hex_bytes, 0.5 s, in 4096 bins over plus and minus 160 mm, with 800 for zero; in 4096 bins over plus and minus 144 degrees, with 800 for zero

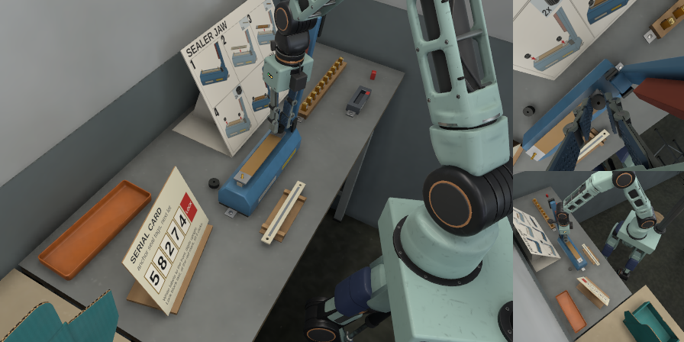R 116 722 857, 1 100 1, 83 -1 56, 24. Base. Camera 841, 6 72 69, 100 -8 0

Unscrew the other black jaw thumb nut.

8037FC7FF7FE8014CDE50800800800
